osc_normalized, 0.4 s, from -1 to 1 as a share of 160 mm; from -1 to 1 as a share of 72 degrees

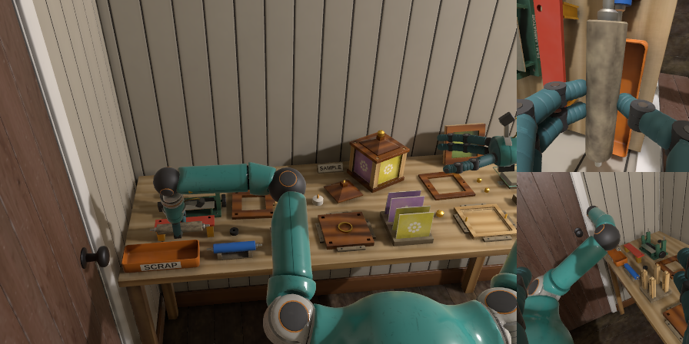R 311 -123 1294, 22 96 -19, 96 -25 -16, 126, tips 0 -75 146, 12 74 147, -12 74 147. L 482 528 952, 33 3 -94, -94 -9 -33, 23, tips 0 20 144, 12 -20 146, -12 -20 146. Base. Camera -557 280 1878, 81 1 -58, -1 -100 -3

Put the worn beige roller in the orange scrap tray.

[0.000, 0.000, 0.000, 0.000, 0.000, 0.000, -1.00, 0.000, 0.000, 0.000, 0.000, 0.000, 0.000, 0.000, 0.000, 0.000, 0.008, 0.379, -0.230, 0.006, -0.029, -0.006, 0.88, 0.000, 0.000, 0.000, 0.000, 0.000, 0.000, 0.000, 0.000, 0.000, 0.000, 0.000, 0.000]
